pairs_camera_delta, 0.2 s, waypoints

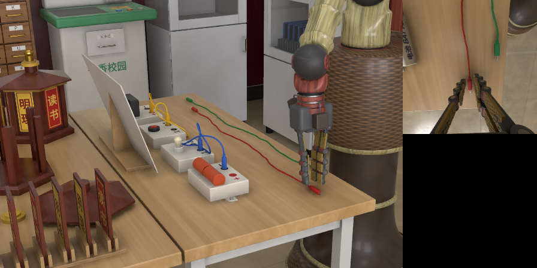R 267 101 1408, 6 96 27, 91 -16 37, 22. Camera 1407, -3 -94 -35

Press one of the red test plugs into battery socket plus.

position x=+0 y=+10 z=+3 rotation rx=+0.0 ry=-0.3 rz=-0.1
